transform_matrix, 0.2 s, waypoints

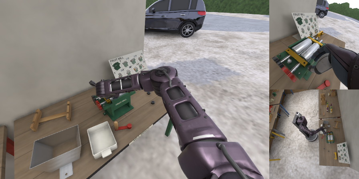R 645 -153 229, 39 23 -89, 42 -91 -5, 23, tips 13 22 104, 17 57 105, 3 57 105, -10 57 102, -23 59 92. Base. Head -29 38. Camera 126 -44 690, 68 -38 -62, -49 -87 0
matrix: 0.823 0.416 0.387 0.645 0.350 -0.908 0.231 -0.153 0.447 -0.054 -0.893 0.229; gripper: 0.023; thumb: 0.013 0.022 0.104; index: 0.017 0.057 0.105; middle: 0.003 0.057 0.105; ring: -0.010 0.057 0.102; little: -0.023 0.059 0.092
base: 0.000 0.000 0.000
head: -0.508 0.672

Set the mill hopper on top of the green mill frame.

matrix: 0.823 0.416 0.388 0.646 0.350 -0.908 0.230 -0.154 0.448 -0.054 -0.893 0.228; thumb: 0.012 0.022 0.105; ring: -0.010 0.056 0.102; little: -0.023 0.059 0.091
base: 0.024 -0.039 0.098
